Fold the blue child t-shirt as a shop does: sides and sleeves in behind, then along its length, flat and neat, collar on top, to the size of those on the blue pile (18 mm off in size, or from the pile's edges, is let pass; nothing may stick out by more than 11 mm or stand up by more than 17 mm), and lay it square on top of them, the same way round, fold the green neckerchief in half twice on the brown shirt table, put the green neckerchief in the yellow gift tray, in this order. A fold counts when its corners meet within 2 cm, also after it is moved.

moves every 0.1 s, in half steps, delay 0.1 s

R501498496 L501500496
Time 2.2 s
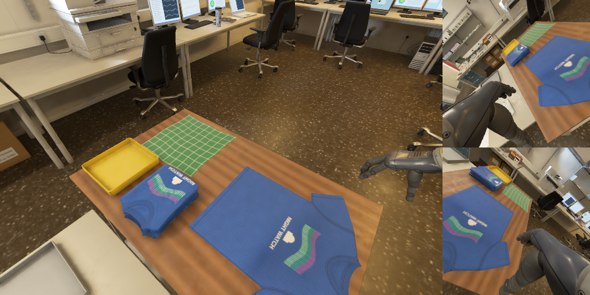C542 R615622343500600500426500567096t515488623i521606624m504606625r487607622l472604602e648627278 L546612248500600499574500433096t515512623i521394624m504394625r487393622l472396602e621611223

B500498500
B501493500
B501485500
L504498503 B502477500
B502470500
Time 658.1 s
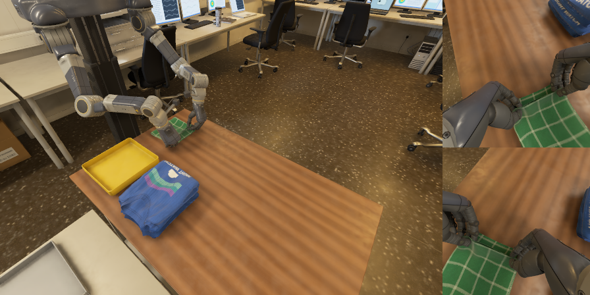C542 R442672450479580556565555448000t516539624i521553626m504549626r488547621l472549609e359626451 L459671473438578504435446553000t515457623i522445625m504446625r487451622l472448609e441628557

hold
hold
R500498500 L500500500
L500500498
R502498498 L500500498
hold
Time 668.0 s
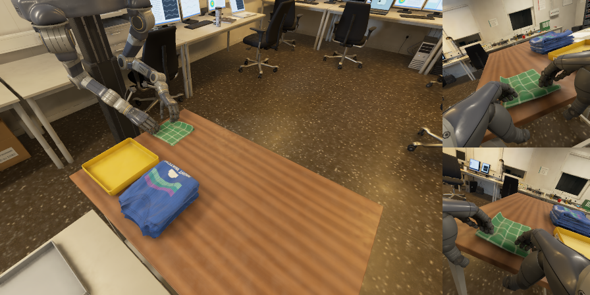C542 R409675479541589517576476439073t515503625i521591626m504591625r487592622l473592608e305632530 L424676498493589456424524561074t515498624i521409625m504409625r487408622l473408608e352632589

R488506510490500488500 L489506508490500488500
R489506508492500489500 L489506508490500488500
R491506509492500489500 L491506509492500489500
R493506507491500491500 L491506509493500491500
R493506505493500493500 L493506507493498493500
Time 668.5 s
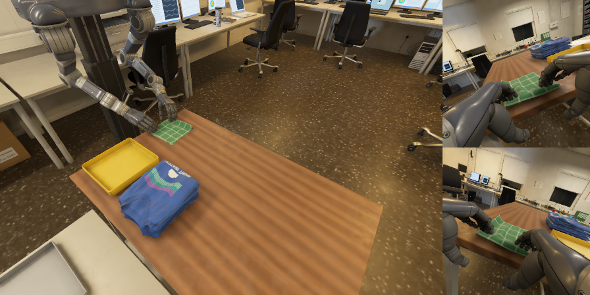C542 R407677480550586510573464442073t515503625i521591626m504591625r487592622l473592608e297630528 L422677499501586449427536559074t515498624i521409625m504409625r487408622l473408608e353629597

R493504503497500495500
R495502503498500498500 L498502502498500498500
hold
hold
hold
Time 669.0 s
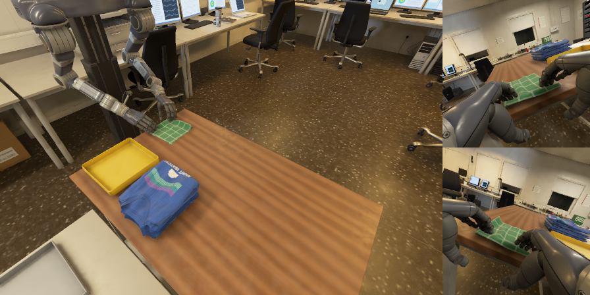C542 R406677481553585508572460443073t515503625i521591626m504591625r487592622l473592608e292629525 L421678500504585447428540557074t515498624i521409625m504409625r487408622l473408608e355629602

hold
hold
R502500500r500500499
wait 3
R498500500498500498500r500500501 L498500500498500498500
R498500502
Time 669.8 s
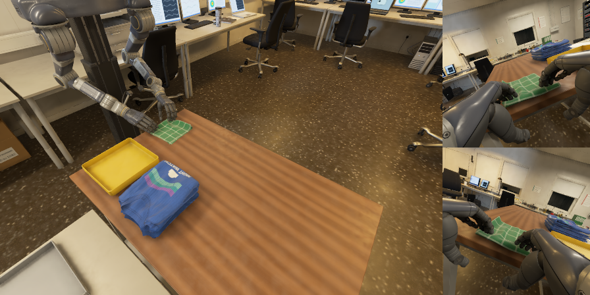C542 R406678481553584507572460443073t514503625i521591626m504591625r487592621l473592608e292629524 L421678500505584446428540557074t515498624i521409625m504409625r487408622l473408608e355629602

R497502504497500495500 L497502504497500495500
R495504503495500493500 L495504505495500493500
R493506507493500493500 L491506505493500493500
R493506507493500491500 L493506507493500491500
R491506507493500491500 L491506507491500491500
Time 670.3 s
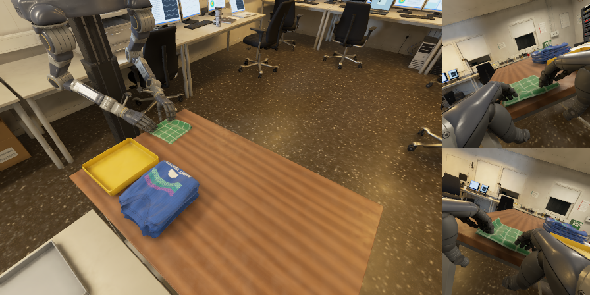C542 R405679482558581503569453445074t514503625i521591626m504591625r487592622l473592608e286629517 L420678501510581442431547555074t515498624i521409625m504409625r487408622l473408608e360628609

R491506507492500489500 L491506507491500491500
R491508509490500488500 L491508509492500489500
R491508509490500488500 L491508509490500486500
R491508509490500488500e488500462 L491508509490500488500
R491508507490500488500e492502462 L491508507490500488500e532502515
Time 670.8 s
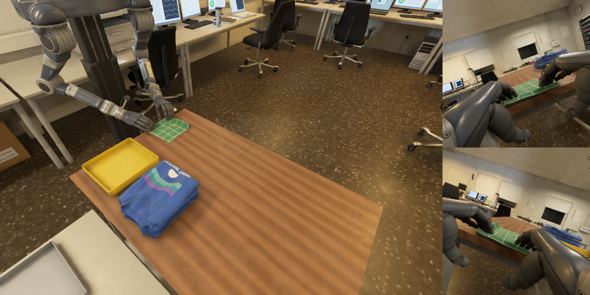C542 R403680484567574496563441450074t514503625i521591626m504591625r487592622l473592608e281629505 L418680503518574435437559550074t515498624i521409625m504409625r487408622l473408608e368628616

R491508507490502488500e496502471 L491508507490500488500e527504510
R493506507492500489500r500499499 L493508507492500489500e521504505
R493506507491500491500 L493506507492500489500
R493506507493500491500 L493504505493500491500
R493504507493500491500 L493504503493500493500
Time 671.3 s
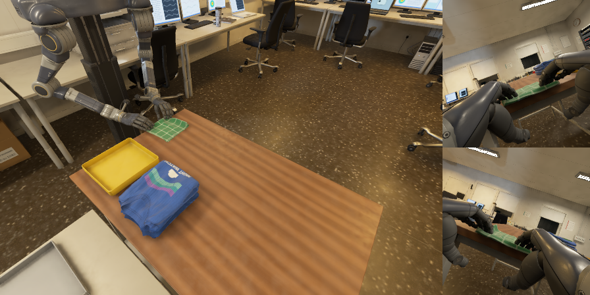C542 R401682485574566490556430455074t514503625i521591626m504591625r487592621l473592608e281630499 L416681504526566430444570545074t515498624i521409625m504409625r487408622l473408608e374629618

R495504503495500493500r500500501 L495504503495500493500
R498502502497500495500 L495504503497500495500
R500502502
L498502502498500500500
R500500500
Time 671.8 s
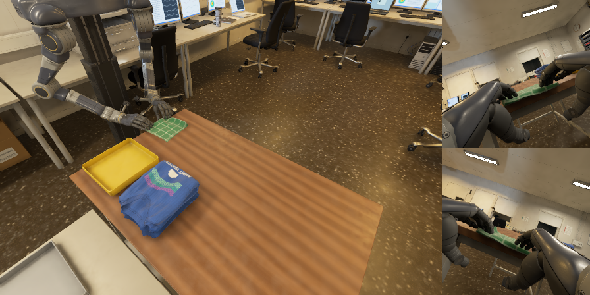C542 R400682486577563489553427457074t514503625i521591626m504591625r487592622l473592608e281630498 L415682505528563427447573542074t515498624i521409625m504409625r487408622l473408608e375630617

L500500500
hold
Rt501502500i500498500m500497500r500497500l500499500 Lt500498500i500501500r500504500l500501500
R500498498498500498500t501504500i500499500m500499500r500494500l500497501 L502498498500500498500t500493500i500504500m500502500r500507500l500504501
R502498498497500495500t500502500i500498500m500497500r500498500 L504498499499500496500t500496500m500504500r500503500l500502501
R504498499497500495500t500502500i500499500m500499500r500495500l499498500 L504498499497500495500t500496500m500502500r500506500l499502500
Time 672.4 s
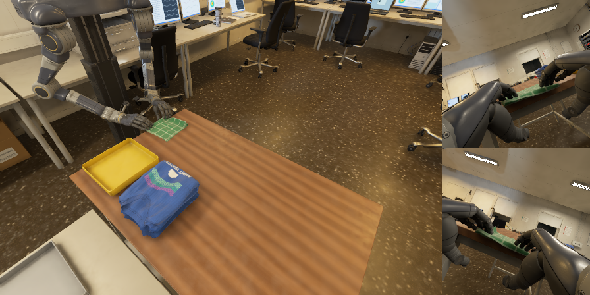C542 R401682485578562488552426458069t515505624i521590626m504590625r487588622l473587610e282630498 L416682504529562427448574542067t515493624i521412625m504410625r487412622l473414610e375630617

R504496499496500497500t500507500i500496500m500497500r500496500 L503498496496500497500t501491500i500506500m500504500r500506500l499501499
R503496496496500497500t500504500i500496500m500495500l499500499 L503496496496500497500t500499500i500501500m500501500r500504500l499500499
R503496496497500495500t500504500i500496500r500496500l499502499 L502496498497500495500t500495500i500504500m500503500r500505500l499500498
R502496498497500495500t500503500i500496500m500495500l499503498 L502496498497500495500t500499500i500503500m500503500r500503500l499495498
R502496498497500495500t500504500i500496500m500495500r500495500l499503498 L503496496497500495500t500496500i500505500m500505500r500504500l500497498
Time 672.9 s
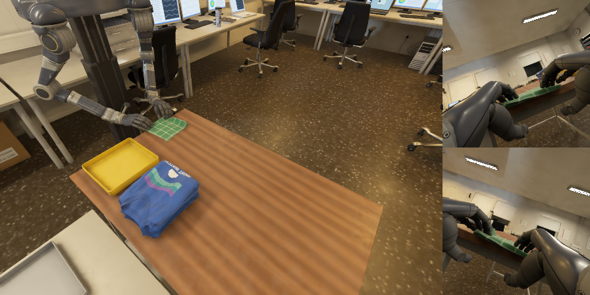C542 R401681485580558486549423460058t515511625i521584626m504584626r487583622l473583611e283631497 L416681504531558425451577540057t515488624i521417625m504414625r487418622l472417610e377631616

R504498499t500504500i500496500m500495500l499503498 L505498497496500497500i500504500m500505500l500502499
R504498499497500495500t500501500i500499500m500499500r500496500l499499498 L504498499496500497500t500496500i500505500m500505500r500504500l500505500
R503496496497500495500t500507499i500496499m500498499r500496500l499495498 L502496498497500495500m500505500l500505500
R502496498497500495500t500504500i500495500m500495500r500495500l500501498 L502496498497500495500t500496500i500505500m500505500r500505500l500505500
R502498498496500497500t500504500i500495500m500495500l500499499 L502496498497500495500t500496500m500505500
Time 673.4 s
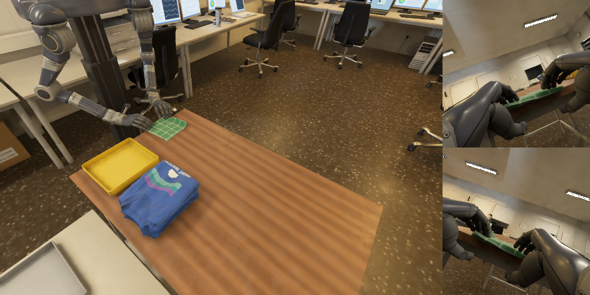C542 R403680484582555484546420463046t515518624i521578625m504578625r487576622l472580609e284632496 L417680503533555423454580537045t515483624i521424625m504422625r487423622l472421609e378632615

R502498498496500497500t500503500i500495500m500495500r500496500l500495500 L502496498i500505500m500505500r500505500l500505500
R502496498497500495500t500504500i500495500m500495500l500495500 L502498498497500495500t500496500m500505500
R502496498497500495500i500495500m500495500r500495500l500495500 L502498498497500495500t500498500i500501500m499500500r500505500l500505500
R503496496497500495500t500504500i500495500m500496500l500495500 L502496498496500497500t500492499i500504500m500501500r500505500l500505500
R502496498497500495500t500504500i500495500m500495500r500495500l500495500 L503496496496500497500t500496500i500504500m500505500r500505500l500505500
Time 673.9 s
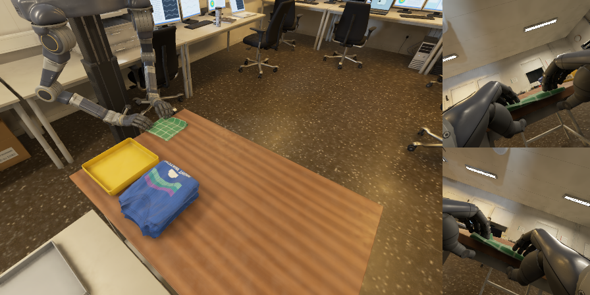C542 R403679483584551483543417465033t515522624i521570625m504570625r487570622l472574609e285633496 L418679502535551422456583535035t515477624i521429625m504427625r487430622l472428609e379633614

R502496498t500504500i500496500l500495500 L503496496497500495500t500497500i500504500m500505500
R502496498498500498500t500504500i500496500m500496500r500496500l500495500 L502496498t500498500i500504500m500505500r500503500l500503500
R502496498498500498500t500504500 L502496500498500498500t500497500m500504500
R500496500t500502500r500494500l500494500 L500496500t500497500i500504500m500505500r500503500l500503500
R500496500t500508498i500496499m500497499r500494500l500494500 L500496500500500500500t500497500
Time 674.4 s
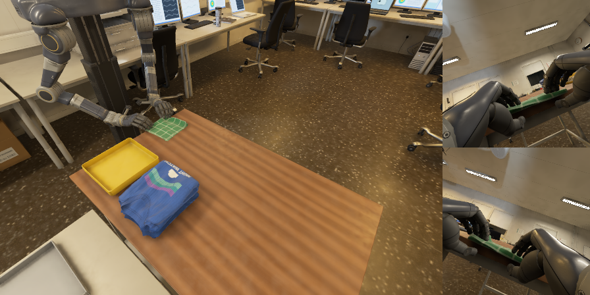C542 R404678483585549482541415467022t516528624i521565625m504565625r487564622l472566609e286634495 L419678502536549421459585533022t516472624i521435625m504435625r487435622l472433609e379633614

R500496500t499504500i500496500m500496500r500498500l500498500 L500496500502500502500t500499500i500501500m500501500r500505500l500505500
R500496500502500502500t499501500i500499500m500499500r500499500l500499500 L502496500t500493498i500503499m500501499r500505500l500505500
R500496500t500503500i500498500m500499500r500498500l500498500 L502494500t499496500i500504500m500504500r500503500l500503500
R500496498t501512497i500494498m500497499r500496500l501496500 L500494500
R502494498t502516495i500492497m500495498 L500496498502500500500i500503500m500504500r500502500l500502500
